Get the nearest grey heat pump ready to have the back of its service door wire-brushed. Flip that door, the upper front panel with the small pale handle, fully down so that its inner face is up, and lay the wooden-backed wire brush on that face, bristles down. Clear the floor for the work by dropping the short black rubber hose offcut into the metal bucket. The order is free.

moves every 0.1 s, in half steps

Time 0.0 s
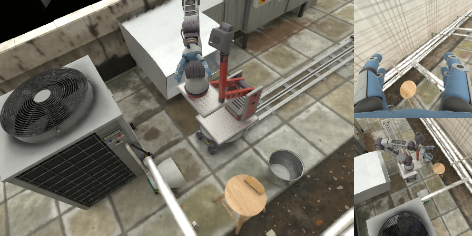C555 R494664421496533406403523512126t518426647i518574647m482574647r482426647e500650575

hold
B496500503
B485500511
B470500522
B456500532
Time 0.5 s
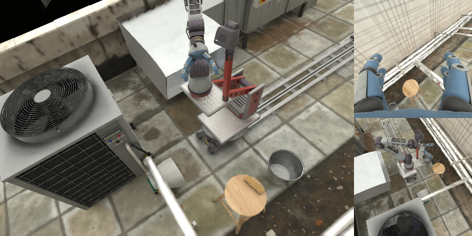C555 R506664423500533405403523508126t518426647i518574647m482574647r482426647e504650577

B447501539
B441503543
B439505545
B441507544
B448508540
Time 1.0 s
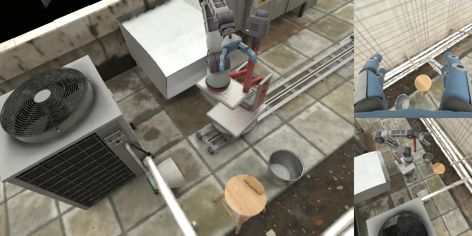C555 R551664432515533407403523493126t518426647i518574647m482574647r482426647e524650584

B458508533
B471506523
B485503512
hold
hold
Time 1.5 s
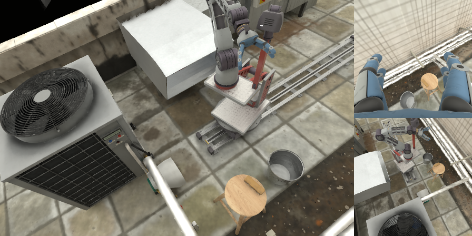C555 R567664436520533408404523487126t518426647i518574647m482574647r482426647e534650587

hold
hold
hold
R473514487511510506500t500502500i500498500m500498500r500502500
R444530474520520511500t500505500i500495500m500495500r500505500
R427540469525526514500t500509500i500492500m500492500r500508500
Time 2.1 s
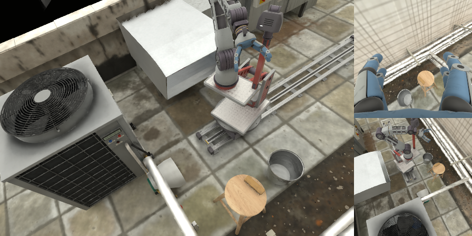C555 R561667433512540409402520495126t518428647i518571647m482571647r482429647e540647584

R419542470525528514500t500510500i500490500m500490500r500510500
R414546470524528516500t500510500i500489500m500489500r500511500
R408548473523528514500t500507500i500489500m500489500r500511500
R405548478520528514500t500506500i500489500m500489500r500511500
R401548480517526514500t500505500i500489500m500489500r500511500
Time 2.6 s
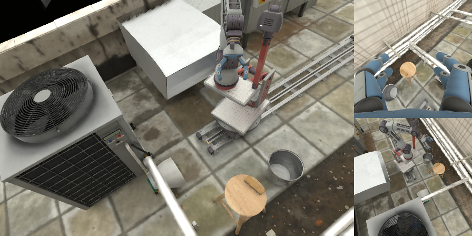C555 R538680427485558420403506522097t518442647i518555647m482555647r482445647e556636572

R401548483516526516500t500506500i500489500m500489500r500511500
R398546486514524514500t500507500i500489500m500489500r500511500
R397542490511522514500t500508500i500489500m500489500r500511500
R397540493511522514500t500508500i500489500m500489500r500511500
R395538497511520514500t500509500i500488500m500488500r500512500
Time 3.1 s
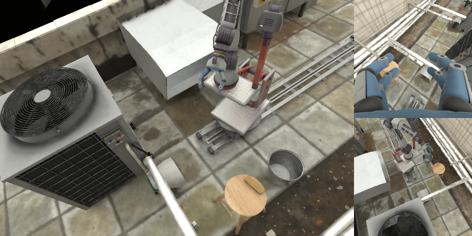C555 R511692424463564433409491541071t518453647i518539647m482539647r482461647e565627553

R395536503510520516500t500509500i500488500m500488500r500512500
R395534508508518514500t500509500i500488500m500488500r500512500
R395534514508514514500t500509500i500488500m500488500r500512500
R395534519508512514500t500510500i500492500m500492500r500511500
R397532527508510514500t500511500i500494500m500494500r500506500
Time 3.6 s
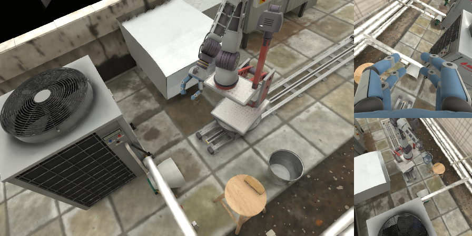C555 R484702427447564445418476552040t518467647i518523647m482523647r482478647e565621534

R398530534508508511500t500511499i500495499m500495499r500504499
R398526539508508511500t500511500
R399520546508506511500t500504499i500493498m500493498r500507498
R402516552508502511500t500509497i500483494m500483494r500517494
R402510558508500511500t500502500i500500501m500500501r500500501
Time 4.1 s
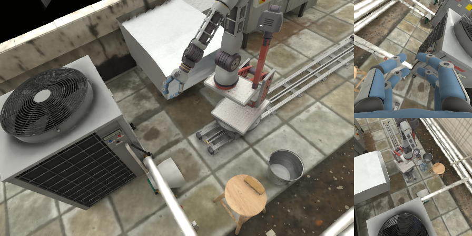C555 R457709438439563453423465553018t518480646i518513645m482513645r482487645e558619518

R405506561510498510500t500503500i500498500m500498500r500501500
R408500566511498509500t500499502i500509503m500509503r500491503
R409494568511498506500
R412490570511496506500
R415486570513494507500
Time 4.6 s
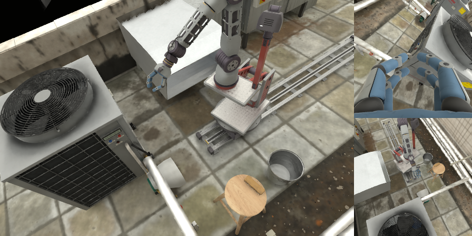C555 R433710456436563456424456547019t518482647i518517646m482517646r482483646e548618511

R416482572514494509500
R419478572514496509500
R422474575514496509500
R423470576514494509500
R423468576516494510500
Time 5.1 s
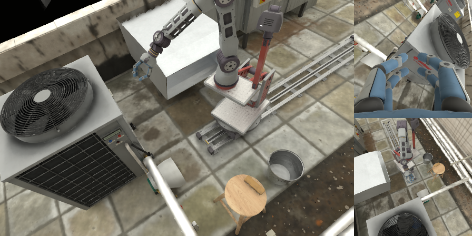C555 R412704475434564460425446537020t518482647i518518646m482518646r482483646e537619510

R426466576516494510500
R429462576516494510500
R430460578518494510500
R432458576518496510500
R432458576517496511500
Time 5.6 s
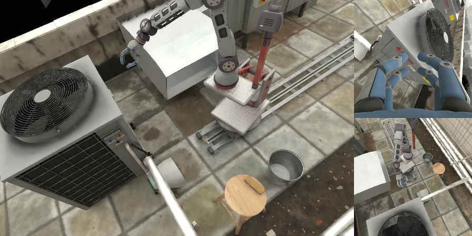C555 R393695496431564466428435524020t518482647i518518646m482518646r482483646e526621513

R433456575517496511500
R435454576520496511500
R436452578520496511500
R436452578518496513500
R438452576518496513500
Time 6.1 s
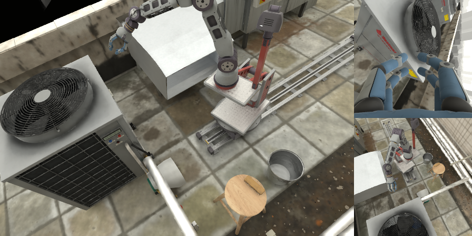C555 R378684515427563473433427510020t518482647i518518646m482518646r482483646e514625518

R438450576518496513500
R439450578518496516500
R439448578518498516500
R443448576518498516500
R447454569517498514500
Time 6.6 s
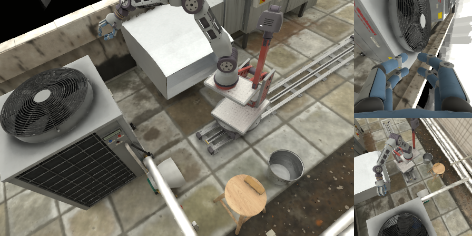C555 R360669538420557480443418493020t518482647i518518646m482518646r482483646e502631525

R469472545511500509500
hold
R500496500
hold
hold
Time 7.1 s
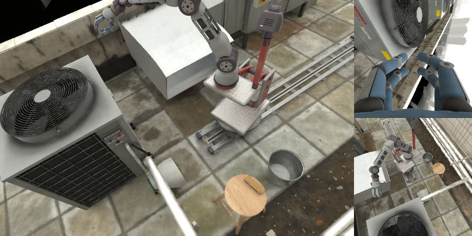C555 R356666544418555483446416489020t518482647i518518646m482518646r482483646e498633527

R499504499
R499510499e500508497
R499516499e499516496
R499524499e499522493
R500528500e499526493
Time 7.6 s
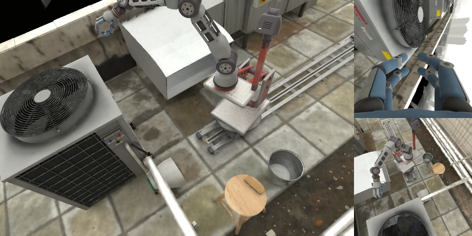C555 R355670543418555483446416489020t518482647i518518646m482518646r482483646e498636526

R499536499e497532492
R500542500e497536492
R500548500e497538492
R500552500e497538492
R500548500e497538492
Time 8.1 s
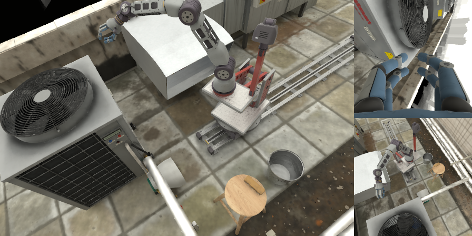C555 R355682543418555483446416489020t518482647i518518646m482518646r482483646e497645524

R500544500e497538492
R500540500e499538493
R500540500e499538493
R500540500e499538493
R500540500e497538494
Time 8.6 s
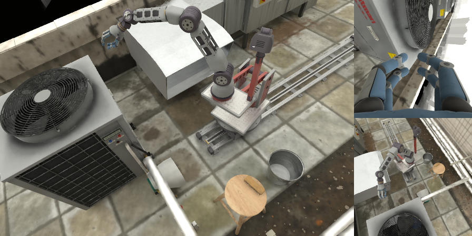C555 R355693543418555483446416489020t518482647i518518646m482518646r482483646e497655522

R501542501e499538496
R501540501e499540496
R499544501e499542496
R499542501e499542496
R500544500e499540496
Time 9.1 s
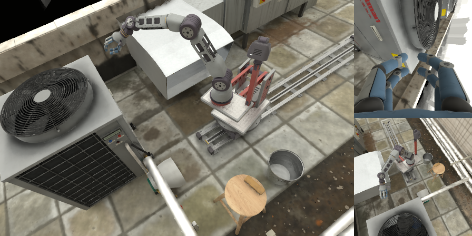C555 R355704543418555483446416489020t518482647i518518646m482518646r482483646e496665521

R501542501e500540497
R501542501e500540497
R500540500e500540497
R500540500e500540497
R500540500e500540497
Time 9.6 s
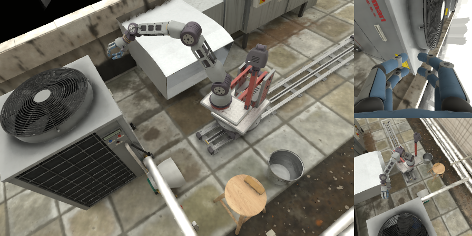C555 R356715543418555483446416489020t518482647i518518646m482518646r482483646e496676520

R501542501e501540499
R500542500e501540499
R500540500e500540500
R500540500e500540500
R501540501e501540501
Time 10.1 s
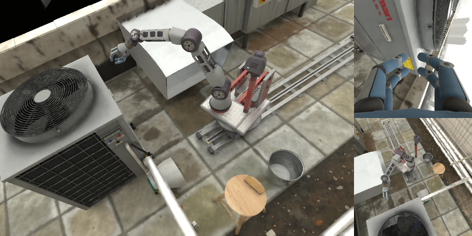C555 R356726543418555483446416489020t518482647i518518646m482518646r482483646e496686520

R501540501e501542501
R500538500e501542501
R500538500e501542501
R500542500e501542501
R500542500e501542501
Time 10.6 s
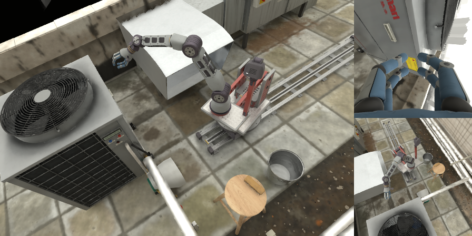C555 R356736544418555483446416489020t518482647i518518646m482518646r482483646e496697520

R500542500e503542503
R500540500e503542503
R500542500e503542503
R501540501e503542503
R501540501e503542506
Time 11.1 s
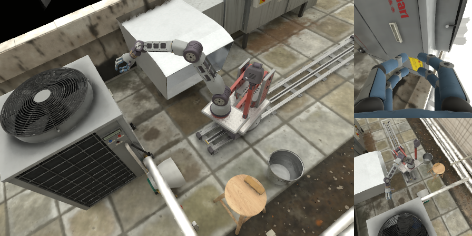C555 R356747544418555483446416489020t518482647i518518646m482518646r482483646e497709521

R500540500e503544506
R500542500e503544506
R500540500e503544506
R500540500e503544506
R500542500e503544506
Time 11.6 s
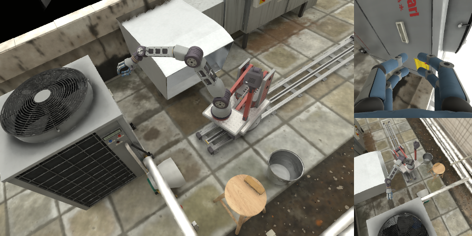C555 R356758544418555483446416489020t518482647i518518646m482518646r482483646e497720522

R500540500e501544507
R500534500e503544508
R499526499e501542507
R499518499e501530504
R499512499e501516501
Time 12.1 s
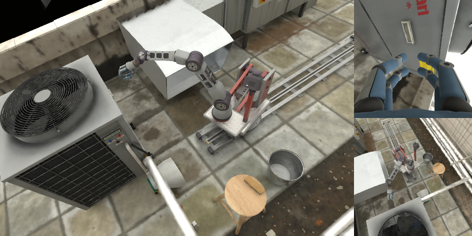C555 R356765544418555483446416489020t518482647i518518646m482518646r482483646e498731524

R500506500e501506501
R500504500
hold
hold
R489520491499492513500
R475540483494484525500
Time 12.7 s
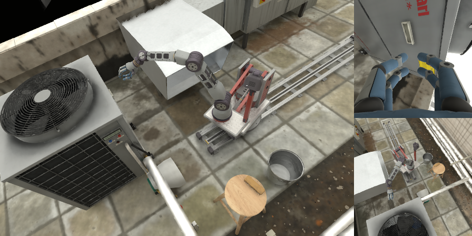C555 R355766542417552481450414488020t518482647i518518646m482518646r482483646e497732524

R469554480491480528500
R469550480490480530500
R469548480490482530500
R469550480490482530500
R468548479489480531500
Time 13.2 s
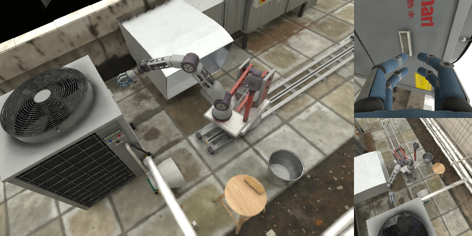C555 R347779536411526462476403490020t518482647i518518646m482518646r482482646e489738529

R465548479487480530500
R463544477486482528500
R462540476486484525500
R459528473491488517500
R460514472496494510500
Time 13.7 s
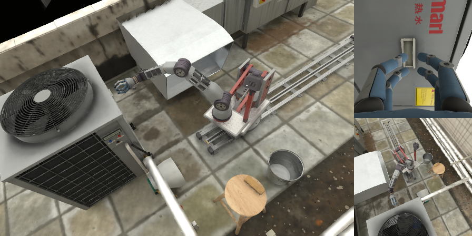C555 R337789530415501448499400499020t518482647i518518646m482518646r482482646e473751533

R475504480
hold
hold
hold
R492494494
R482490487499498499500
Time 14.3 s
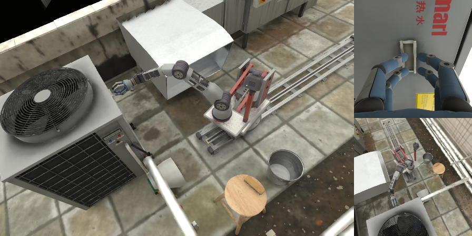C555 R333789527415499447501400500020t518482647i518518646m482518646r482482646e471754532

R477492483
R480498486
R482500487
R484500490
R489500494
